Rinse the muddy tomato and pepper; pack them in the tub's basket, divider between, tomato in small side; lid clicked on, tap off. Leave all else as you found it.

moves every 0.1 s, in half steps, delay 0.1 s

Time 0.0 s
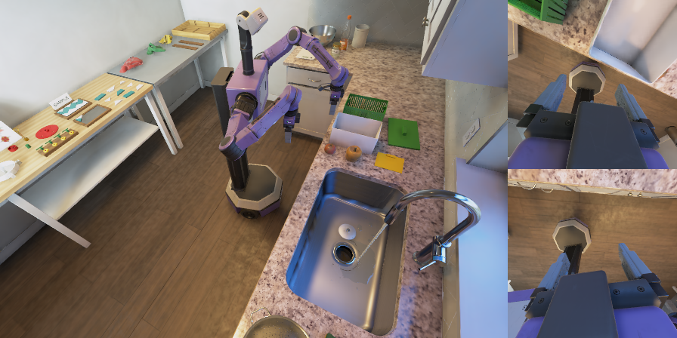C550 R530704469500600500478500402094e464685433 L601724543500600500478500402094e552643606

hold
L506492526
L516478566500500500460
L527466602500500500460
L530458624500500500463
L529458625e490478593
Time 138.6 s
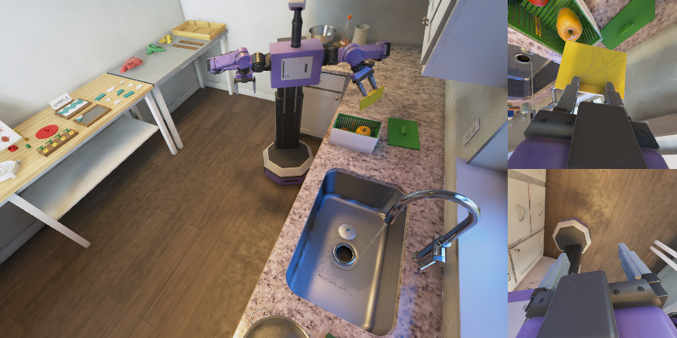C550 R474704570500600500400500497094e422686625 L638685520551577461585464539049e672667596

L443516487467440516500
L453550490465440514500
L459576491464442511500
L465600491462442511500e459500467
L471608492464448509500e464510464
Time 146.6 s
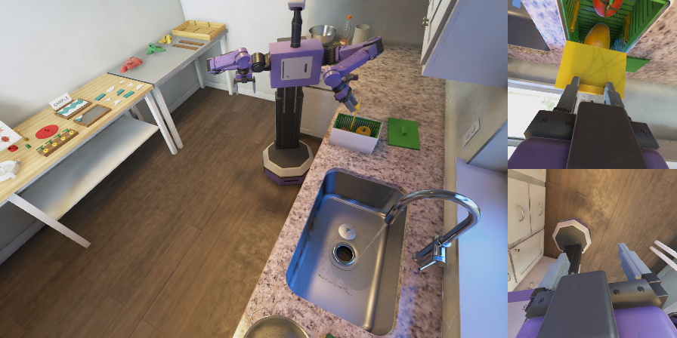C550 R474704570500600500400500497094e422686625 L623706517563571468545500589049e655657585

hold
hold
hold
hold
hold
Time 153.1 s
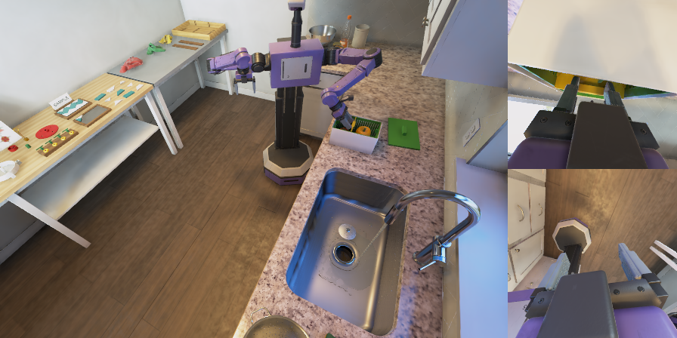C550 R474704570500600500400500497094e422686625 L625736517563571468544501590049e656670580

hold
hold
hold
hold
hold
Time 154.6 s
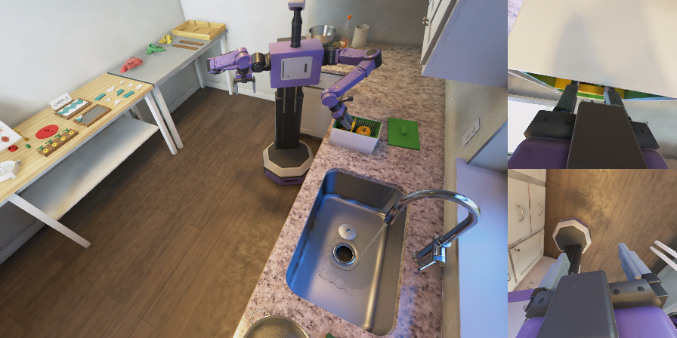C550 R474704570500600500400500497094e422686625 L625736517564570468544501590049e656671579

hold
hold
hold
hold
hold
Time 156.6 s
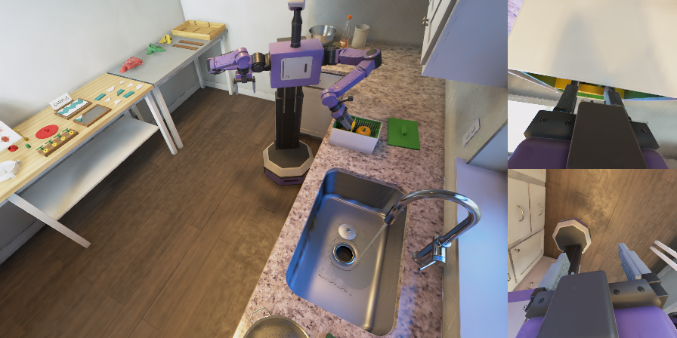C550 R474704570500600500400500497094e422686625 L625736517564570468544501590049e656671579

hold
hold
hold
hold
hold
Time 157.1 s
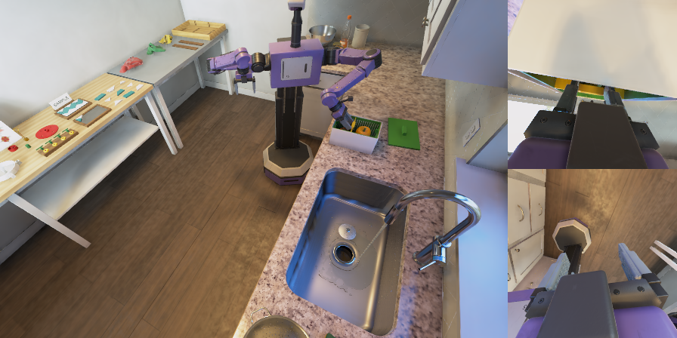C550 R474704570500600500400500497094e422686625 L625736517564570468544501590049e656671579

hold
L502502501501500502519
L499494502
L488462505
L476430512
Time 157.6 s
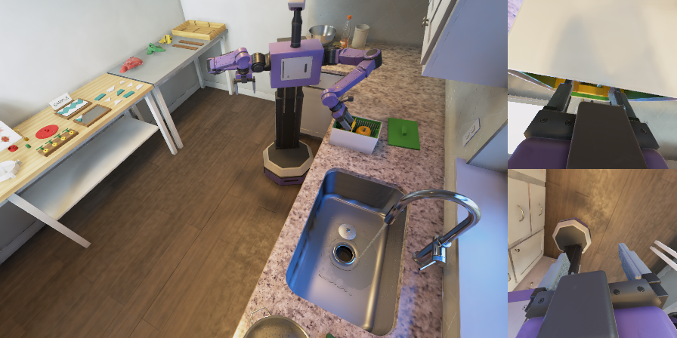C550 R474705570500600500400500497094e422686625 L625736517563571468544501590068e656671579

L466406518e483446510
L470404519498496501500e486446515
L494418515493486513500e508460525
L528440511485472527500e535476538
L571464506479456540500e569500553
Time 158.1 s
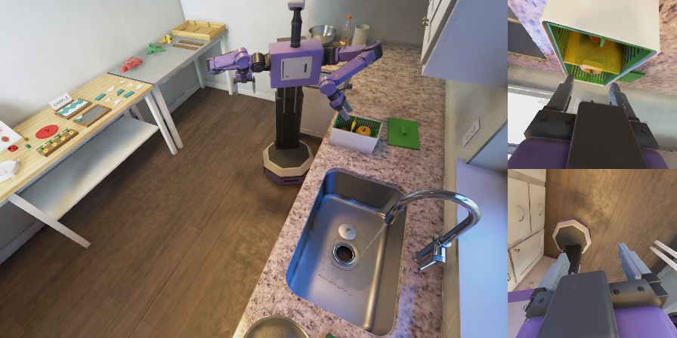C550 R474705570500600500400500497094e422686625 L621719520562572469541505591068e654662582

L604484505478448546500e588520566
L628500502479442548500e594538574
L640510502480442546478e591548580
L646518501483442543500e581550579
L648524502486444540500e568550574
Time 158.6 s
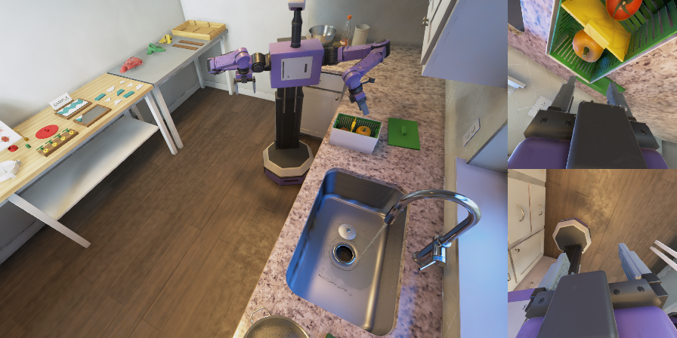C550 R474704570500600500400500497094e422686625 L643716521546586477499526596047e671666596

L650528504488444538500e553544566
L650532504490444537500e542544554
L648536502493444533500
L646540503495442534500
L644546503498440532500
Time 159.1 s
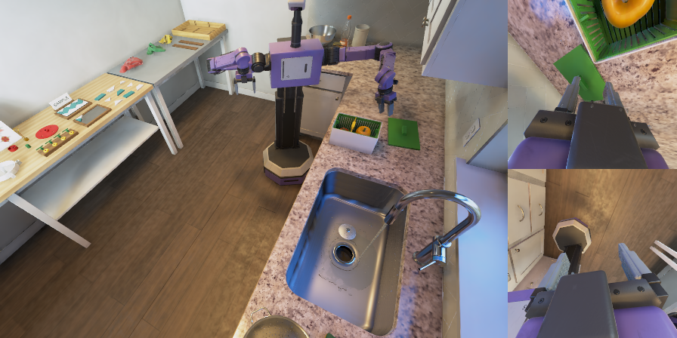C550 R474704570500600500400500497094e422686625 L675723521528595486453527584046e682675609

L640550503500438533500
L632554501502436532500
L619556502505434530500
L599552501507436529500
L574546501508440525500e472518443
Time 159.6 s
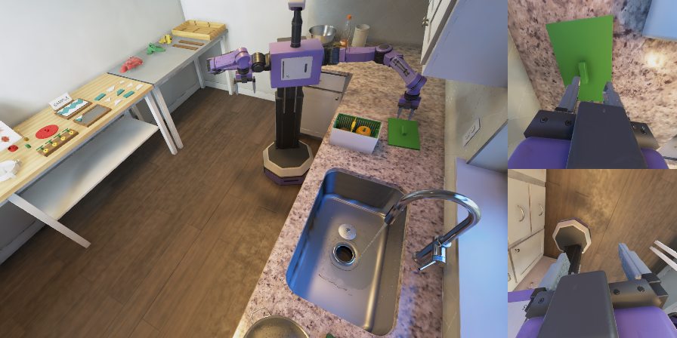C550 R474704570500600500400500497094e422686625 L703734522509600496416510554046e683679608

L548532500506460516500e477520455
L525520500502478507500
hold
hold
hold
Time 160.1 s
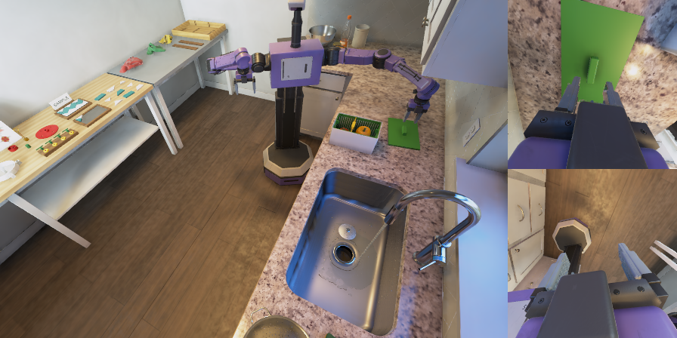C550 R474704570500600500400500497094e422686625 L711739523500600500406500533046e679682600

hold
L501500498
hold
hold
hold
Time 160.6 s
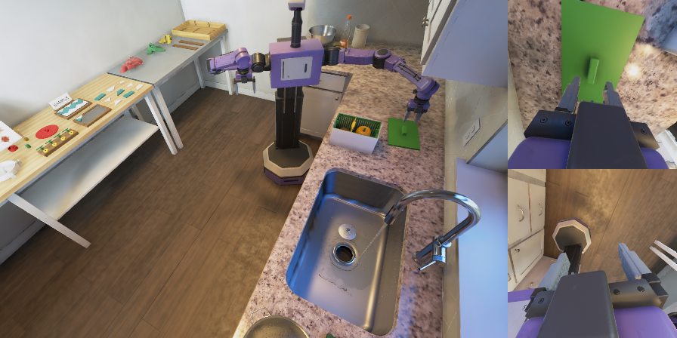C550 R474704570500600500400500497094e422686625 L711739522500600500406500533046e679682600

hold
hold
hold
hold
hold
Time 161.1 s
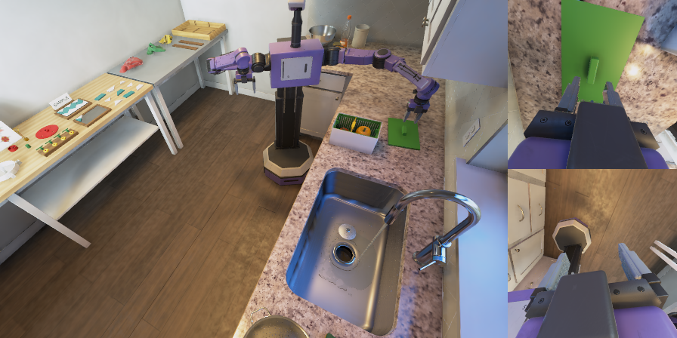C550 R474704570500600500400500497094e422686625 L711739522500600500406500533046e679682600

hold
hold
hold
hold
hold
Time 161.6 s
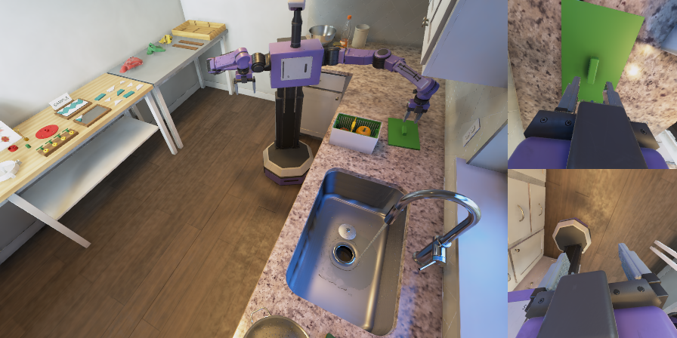C550 R474704570500600500400500497094e422686625 L711739522500600500406500533046e679682600

hold
hold
hold
hold
hold
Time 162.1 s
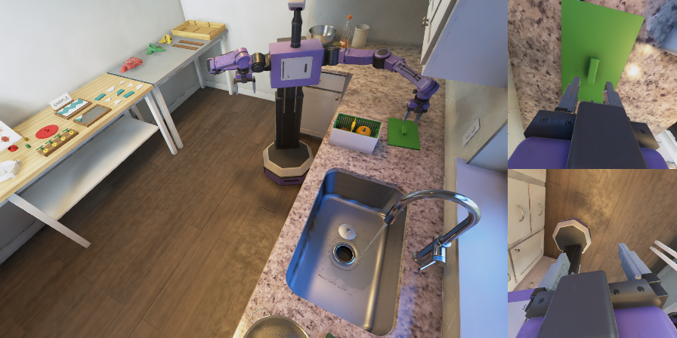C550 R474704570500600500400500497094e422686625 L711739522500600500406500533046e679682600

hold
hold
hold
hold
hold
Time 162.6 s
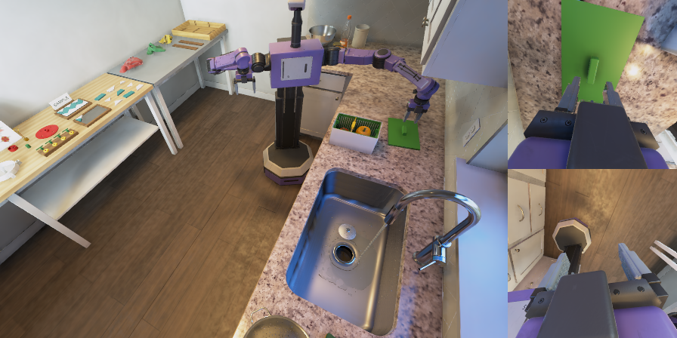C550 R474704570500600500400500497094e422686625 L711739522500600500406500533046e679682600

hold
hold
hold
hold
hold
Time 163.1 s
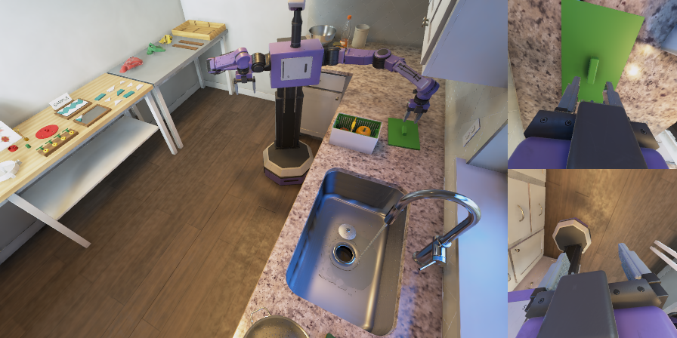C550 R474704570500600500400500497094e422686625 L711739522500600500406500533046e679682600

hold
hold
hold
hold
hold
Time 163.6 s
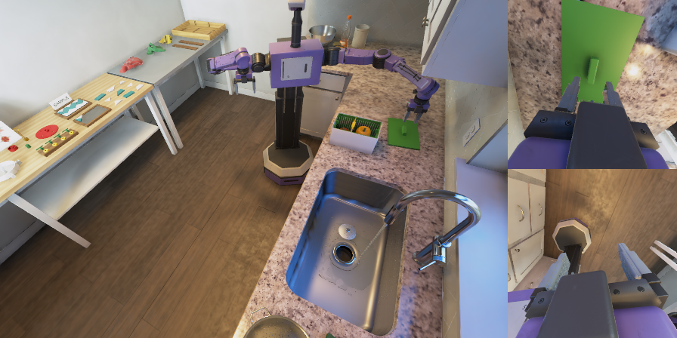C550 R474704570500600500400500497094e422686625 L711739522500600500406500533046e679682600

hold
hold
hold
hold
hold
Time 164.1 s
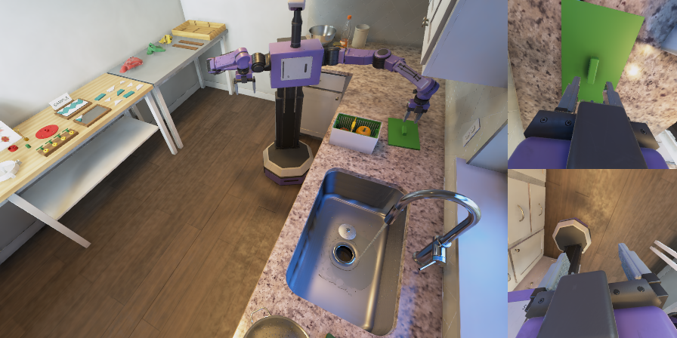C550 R474704570500600500400500497094e422686625 L711739522500600500406500533046e679682600

hold
hold
hold
hold
hold
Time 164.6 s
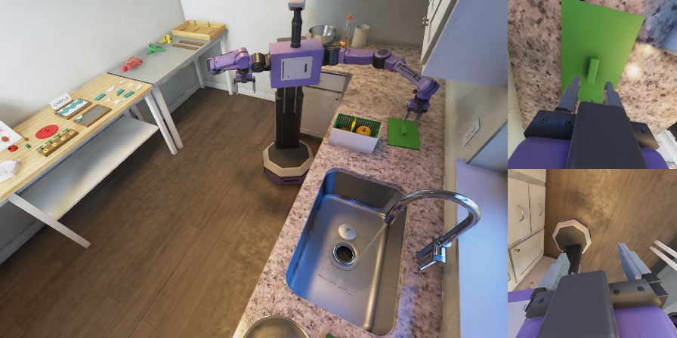C550 R474704570500600500400500497094e422686625 L711739522500600500406500533046e679682600

hold
hold
hold
hold
L501532502
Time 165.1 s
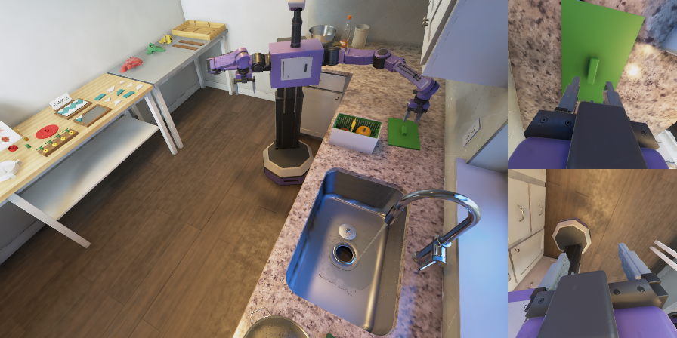C550 R474704570500600500400500497094e422686625 L711739522500600500406500533046e679682600

L500562506500498500500
L502582507
L503578505
L501568502
L500560500
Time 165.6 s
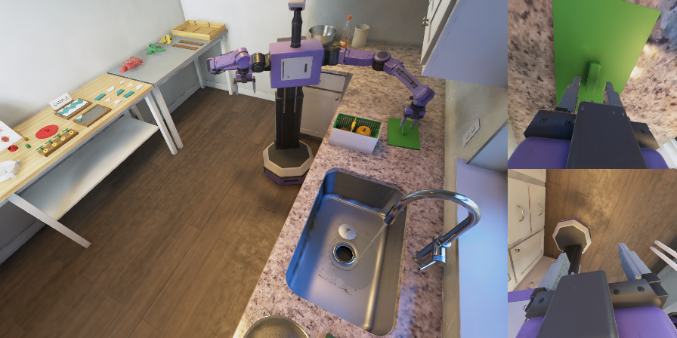C550 R474704570500600500400500497094e422686625 L711752523500600500405500532046e679685600

L498544499
L500528500
hold
hold
L500500500
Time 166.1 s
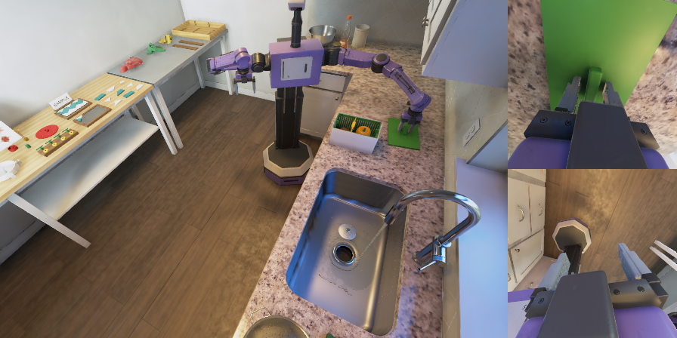C550 R474704570500600500400500497094e422686625 L711759523500600500405500532046e679688599

L500500500500500500460
L500500500500500500460
L500500500500500500462
hold
hold
